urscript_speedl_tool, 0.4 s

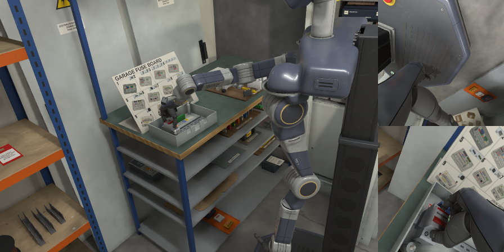R -156 684 1227, -2 100 -1, -72 -1 69, 26, tips 15 19 125, 15 74 126, 6 45 62, -10 43 56, -22 42 51. L 208 1184 939, -35 38 86, -46 -87 19, 96, tips 15 12 123, 21 -106 124, 4 -106 125, -13 -107 122, -28 -104 102. Base. Camera 1616, -5 50 87, 99 10 0

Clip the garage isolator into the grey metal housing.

speedl(in_tool([0.000, 0.000, -0.015, 0.00, 0.00, 0.00]), a=5) # right
rq_move(170) # right
set_thumb([-0.002, -0.035, 0.004]) # right
set_index([-0.002, 0.034, 0.004]) # right
set_middle([0.000, 0.000, 0.000]) # right
set_ring([0.000, 0.000, 0.000]) # right
set_little([0.000, 0.000, 0.000]) # right
speedl(in_tool([0.000, 0.000, 0.000, 0.00, 0.00, 0.00]), a=5) # left
rq_move(0) # left
set_thumb([0.000, 0.000, 0.000]) # left
set_index([0.000, 0.000, 0.000]) # left
set_middle([0.000, 0.000, 0.000]) # left
set_ring([0.000, 0.000, 0.000]) # left
set_little([0.000, 0.000, 0.000]) # left
set_base([0.000, 0.000, 0.000])
